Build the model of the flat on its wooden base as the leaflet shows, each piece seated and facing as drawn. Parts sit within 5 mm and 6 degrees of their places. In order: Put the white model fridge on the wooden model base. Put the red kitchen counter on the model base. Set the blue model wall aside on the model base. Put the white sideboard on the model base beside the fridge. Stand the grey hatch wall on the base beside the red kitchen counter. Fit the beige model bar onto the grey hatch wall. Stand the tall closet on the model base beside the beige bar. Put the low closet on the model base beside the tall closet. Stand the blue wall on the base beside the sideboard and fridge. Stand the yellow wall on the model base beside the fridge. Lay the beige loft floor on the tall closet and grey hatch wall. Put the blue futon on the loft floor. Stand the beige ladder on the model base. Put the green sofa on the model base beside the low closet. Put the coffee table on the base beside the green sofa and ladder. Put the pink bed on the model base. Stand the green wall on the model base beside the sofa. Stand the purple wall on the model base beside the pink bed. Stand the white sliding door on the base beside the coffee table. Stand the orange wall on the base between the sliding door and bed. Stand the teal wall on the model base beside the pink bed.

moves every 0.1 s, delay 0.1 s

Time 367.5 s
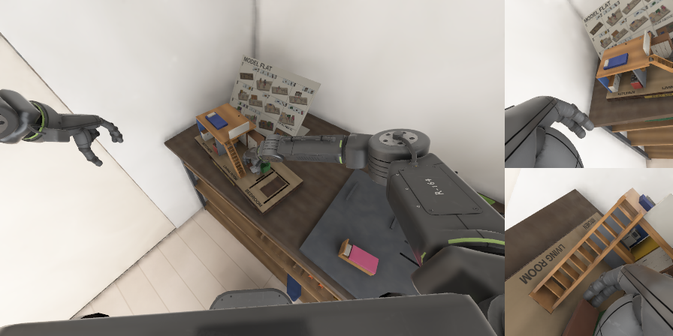C552 R500645366502600500437501577056t512505605i520573605m505574605r492534554l482533548e572569312 L417577325500600500489500401060t513497605i520425605m505425605r492467556l482467550e371546241

R508462493500494500500t500498500i500503500m500502500l501499502e517473500
R516467487500488500500e525475496
R524478481500482500500i500502500e531478492
R531488476500478501500
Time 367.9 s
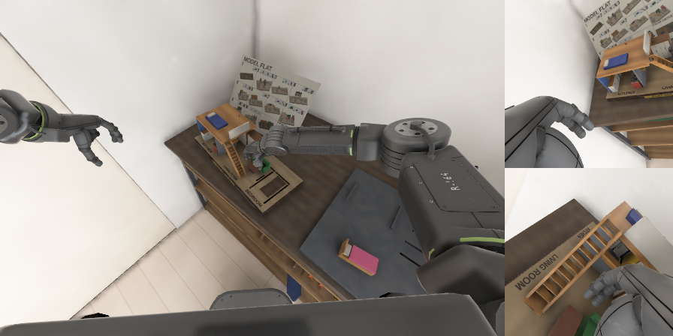C552 R501636365502600501433500574059t512503605i520575605m505575605r492534555l482533550e577562312 L417577325500600500489500401060t513497605i520425605m505425605r492467556l482467550e371546241

R533494474499476501500
R534496473499475501500
R534498473499475500500
R534499473500475500500
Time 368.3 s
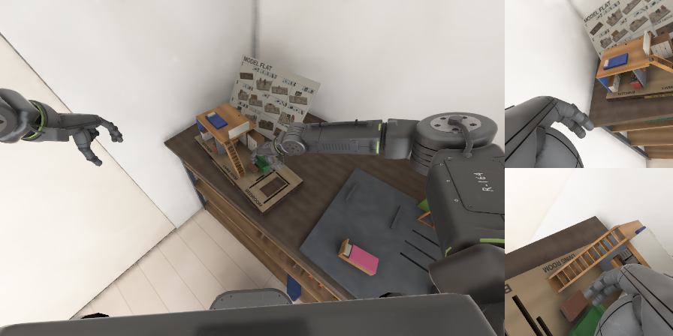C552 R511632358501600501417500556060t512503605i520576605m505576605r492534555l482532550e587557308 L417577325500600500489500401060t513497605i520425605m505425605r492467556l482467550e371546241

R534500473500475500500
R534501473499474501500
R534501472499474501500
R534502472499474501500
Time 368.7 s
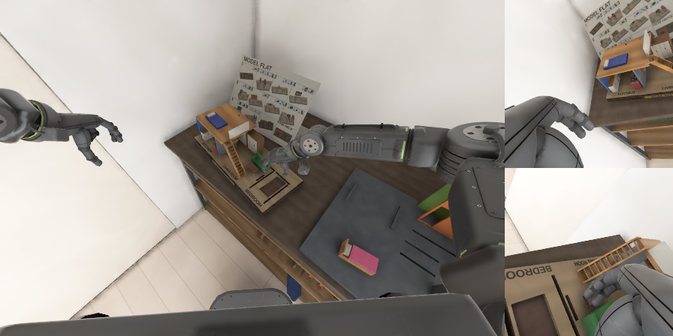C552 R521632350501600502405501532060t512503605i520576605m505576605r492534555l482532550e597558302 L417577325500600500489500401060t513497605i520425605m505425605r492467556l482467550e371546241

R534502473499474500500
R534502473499474500500
R534502473499474500500e517502483
R534502473499475501500
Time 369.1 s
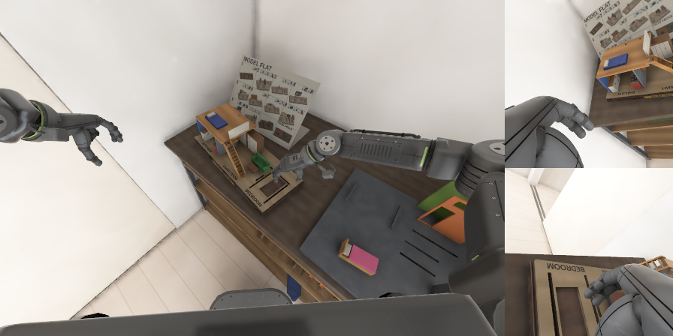C552 R531633342501600501400501505060t512503605i520576605m505576605r492534555l482532550e604561295 L417577325500600500489500401060t513497605i520425605m505425605r492467556l482467550e371546241

R533502473499475501500
R534502473499474500500
R534502473500474500500
R534502473500474500500
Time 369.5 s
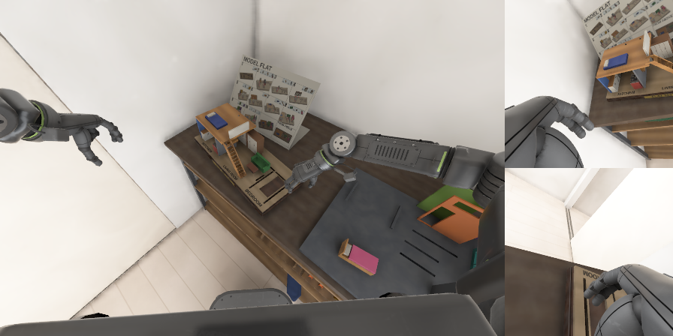C552 R541634334500600501402500479060t512503605i520576605m505576605r492534555l482532550e609562290 L417577325500600500489500401060t513497605i520425605m505425605r492467556l482467550e371546241

R534502473499475500500
R534502473499475500500
R534502473499475500500
R534502473499474499500
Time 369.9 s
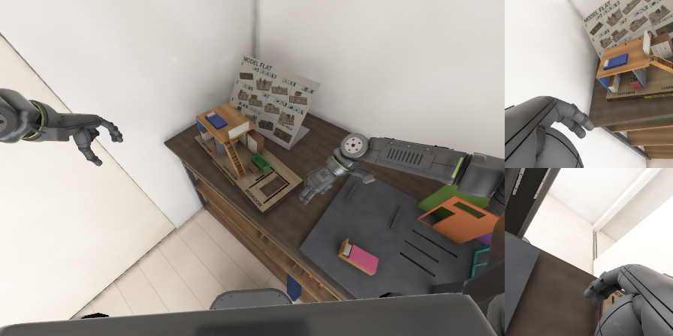C552 R551634326499600501411500454060t512503605i520576605m505576605r492534555l482532550e613562285 L417577325500600500489500401060t513497605i520425605m505425605r492467556l482467550e370546241

R534502473499474499500e508496489
R533502473499474499500e508494489
R532501474499476500500e507491491
R528502477499478500500e506489493
